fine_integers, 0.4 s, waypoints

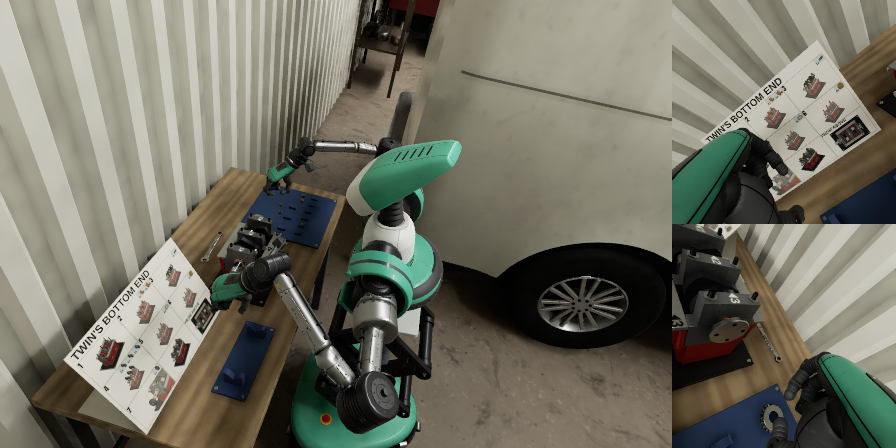R 477 -284 169, -1 1 -100, 82 57 0, 10, tips 18 29 107, 17 65 108, 6 43 74, -10 40 64, -21 39 59. L 380 340 282, 0 1 -100, -100 1 0, 22, tips 15 -21 124, 15 -73 125, 6 -43 74, -10 -40 66, -21 -39 60. Base. Camera 96 935 1112, 9 -77 -63, -96 -23 14
47694,-28352,16934,-14457,-27814,-37,1043,1770,2887,10662,1740,6526,10800,613,4332,7410,-983,4007,6433,-2124,3886,5903,38031,33968,28197,-22066,22338,121,2219,1535,-2074,12378,1530,-7250,12516,623,-4337,7407,-999,-3982,6602,-2128,-3881,5985,0,0,0

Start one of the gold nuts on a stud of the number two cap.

50163,-41421,7224,-11308,-29254,26,1029,1764,2868,10664,1726,6508,10796,600,4341,7469,-986,4009,6578,-2129,3885,5952,38049,33961,28193,-22064,22335,134,2224,1546,-2071,12380,1516,-7291,12514,599,-4358,7343,-1005,-3972,6596,-2101,-3879,5987,-13,4,-1
